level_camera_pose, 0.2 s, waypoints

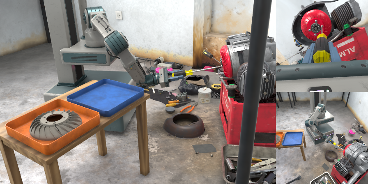R 205 602 1518, 98 -18 -12, -3 41 -91, 31. Base. Camera 952, -2 42 91, 100 6 0
R551650630598482488497541409031 B500500500

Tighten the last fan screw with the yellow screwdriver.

R551650630598482488497541409021
